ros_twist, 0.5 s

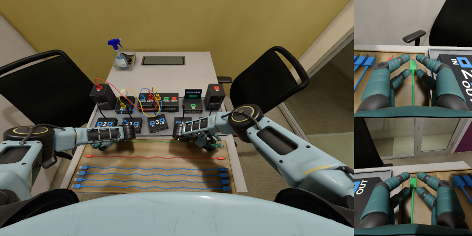R 371 -212 49, -9 -90 -42, -100 10 0, 12, tips 19 -13 131, 19 15 131, -19 14 131, -19 -14 131. L 377 436 49, -4 91 -42, 100 4 -1, 10, tips 19 13 131, 19 -13 131, -19 -13 131, -19 14 131. Base. Head 0 57. Camera 124 1 685, 54 0 -84, 0 -100 0

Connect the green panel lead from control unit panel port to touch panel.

right_twist: {linear: {x: -0.001, y: -0.012, z: -0.016}, angular: {x: -0.01, y: 0.00, z: -0.01}}
right_gripper: {position: 0.008}
right_thumb: {thumb_x: 0.000, thumb_y: 0.002, thumb_z: 0.001}
right_index: {index_x: 0.000, index_y: -0.001, index_z: 0.000}
right_middle: {middle_x: 0.000, middle_y: 0.000, middle_z: 0.000}
right_ring: {ring_x: 0.000, ring_y: 0.001, ring_z: 0.002}
left_twist: {linear: {x: -0.001, y: 0.013, z: -0.016}, angular: {x: 0.00, y: 0.00, z: 0.00}}
left_gripper: {position: 0.006}
left_thumb: {thumb_x: 0.000, thumb_y: 0.003, thumb_z: 0.003}
left_index: {index_x: 0.000, index_y: -0.003, index_z: 0.003}
left_middle: {middle_x: 0.000, middle_y: -0.008, middle_z: 0.003}
left_ring: {ring_x: 0.000, ring_y: 0.003, ring_z: 0.004}
cmd_vel: {linear: {x: 0.000, y: 0.000}, angular: {z: 0.000}}
head: {pan: 0.00, tilt: 0.00}
